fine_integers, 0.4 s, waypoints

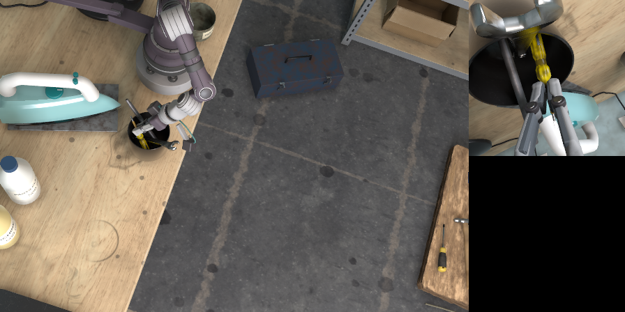R 240 11 101, 11 -53 -84, 96 -15 22, 2. Camera 754 199 1282, -41 3 -91, -28 95 16
23968,1080,10082,20335,16382,-3480,231

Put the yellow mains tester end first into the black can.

24106,1142,8708,20338,16400,-3451,12
